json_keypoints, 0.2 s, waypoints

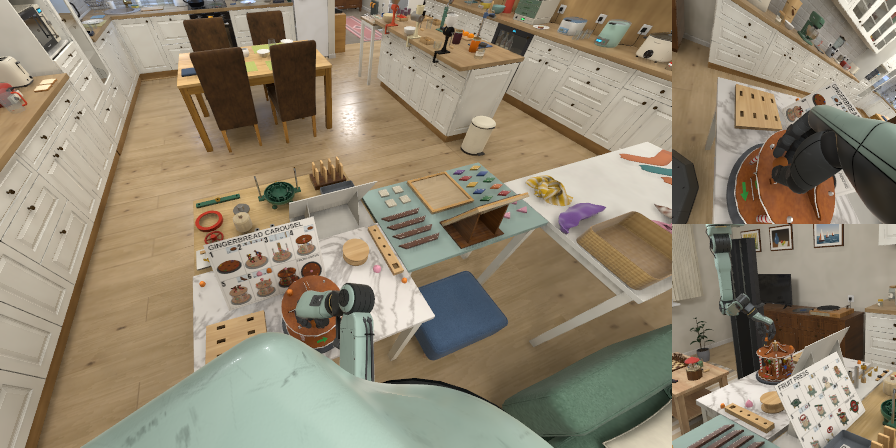R 186 332 219, 1 -1 -100, -55 83 -1, 12, tips 19 39 148, 31 69 150, 8 72 149, -14 51 68. Base. Head 54 50. Camera 75 62 1038, 38 52 -77, 81 -59 0
{"arm": {"points": [185.0, 332.9, 338.6, 195.2, 318.4, 218.8, 177.4, 345.1, 218.4], "thumb": [19.3, 39.1, 148.4], "index": [31.2, 68.8, 149.7], "middle": [7.6, 71.8, 149.4], "ring": [-13.7, 51.4, 67.8]}, "base": [0.0, 0.0, 0.000], "head": [0.938, 0.873]}

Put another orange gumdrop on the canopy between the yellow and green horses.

{"arm": {"points": [155.9, 356.9, 330.0, 161.1, 348.6, 210.0, 150.3, 365.5, 210.0], "thumb": [20.4, 48.7, 145.8], "index": [29.8, 63.9, 148.2], "middle": [8.2, 68.6, 147.6], "ring": [-13.7, 50.6, 68.4]}, "base": [-0.2, 0.0, 0.000]}
